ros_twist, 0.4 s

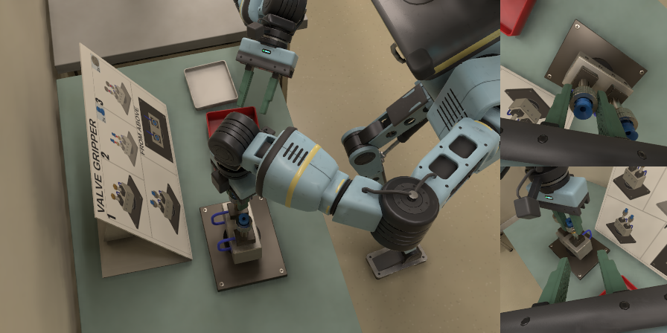R 499 70 244, 52 64 -56, 77 -64 0, 38. L 577 211 150, 0 -1 -100, -27 96 -1, 32. Base. Camera 728 820 1284, -15 -50 -85, -95 30 -1

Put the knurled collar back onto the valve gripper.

right_twist: {linear: {x: 0.000, y: 0.000, z: 0.000}, angular: {x: 0.00, y: 0.00, z: 0.00}}
right_gripper: {position: 0.038}
left_twist: {linear: {x: 0.000, y: 0.000, z: -0.001}, angular: {x: 0.01, y: 0.00, z: -1.65}}
left_gripper: {position: 0.000}
cmd_vel: {linear: {x: 0.000, y: 0.000}, angular: {z: 0.000}}
